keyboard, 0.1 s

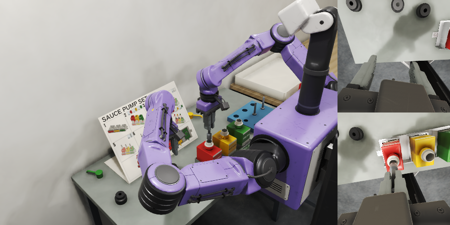R 112 709 986, 0 100 0, 73 0 68, 9. L -60 705 821, 0 100 0, 87 0 48, 68. Base. Camera 925, -4 54 84, 100 7 0

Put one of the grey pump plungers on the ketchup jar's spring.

R> f5 x3
